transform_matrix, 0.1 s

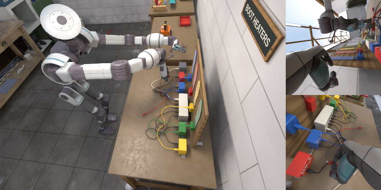R 834 105 82, 26 36 -89, -11 -91 -40, 0, tips 25 46 133, 28 71 135, 9 55 79. L 979 256 252, 81 -58 -7, 44 69 -57, 11, tips 24 -36 133, 26 -80 135, 9 -54 93. Base. Camera 874 -929 1127, -18 60 -78, 98 14 -11
right matrix: 0.959 -0.108 0.263 0.834 -0.203 -0.909 0.365 0.105 0.200 -0.403 -0.893 0.082; gripper: 0.000; thumb: 0.025 0.046 0.133; index: 0.028 0.071 0.135; middle: 0.009 0.055 0.079
left matrix: -0.381 0.440 0.813 0.979 -0.431 0.694 -0.577 0.256 -0.818 -0.570 -0.075 0.252; gripper: 0.011; thumb: 0.024 -0.036 0.133; index: 0.026 -0.080 0.135; middle: 0.009 -0.054 0.093
base: 0.000 0.000 0.000

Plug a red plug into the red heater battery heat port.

right matrix: 0.955 -0.112 0.276 0.871 -0.212 -0.906 0.367 0.109 0.209 -0.409 -0.888 0.041; thumb: 0.027 0.057 0.128; index: 0.030 0.059 0.129
left matrix: -0.381 0.441 0.813 0.979 -0.430 0.693 -0.578 0.256 -0.818 -0.570 -0.074 0.252; index: 0.025 -0.080 0.135
